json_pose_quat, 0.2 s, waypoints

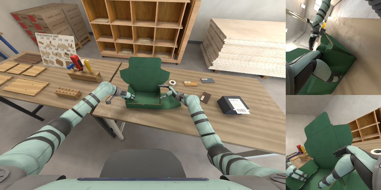R 522 -119 104, 3 95 -31, 99 1 13, 81, tips 13 -9 104, 18 88 105, 3 88 105. L 514 102 30, 30 -11 -95, 5 99 -10, 34, tips 13 -20 104, 17 -68 105, 4 -66 105. Base. Head 0 49. Camera 93 0 608, 62 0 -78, 0 -100 0
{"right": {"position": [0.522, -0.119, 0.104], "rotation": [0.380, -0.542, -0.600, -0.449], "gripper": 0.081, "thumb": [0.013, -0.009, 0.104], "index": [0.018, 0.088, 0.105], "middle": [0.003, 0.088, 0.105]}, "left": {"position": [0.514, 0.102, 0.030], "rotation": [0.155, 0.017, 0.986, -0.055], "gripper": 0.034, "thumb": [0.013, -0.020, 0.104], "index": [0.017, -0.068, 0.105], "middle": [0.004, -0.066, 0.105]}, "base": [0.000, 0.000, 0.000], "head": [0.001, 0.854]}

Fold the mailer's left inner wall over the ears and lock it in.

{"right": {"position": [0.521, -0.116, 0.098], "rotation": [0.394, -0.551, -0.577, -0.456], "index": [0.018, 0.087, 0.105]}, "left": {"position": [0.514, 0.103, 0.030], "gripper": 0.020, "thumb": [0.012, -0.026, 0.103], "index": [0.017, -0.063, 0.105], "middle": [0.004, -0.064, 0.105]}}
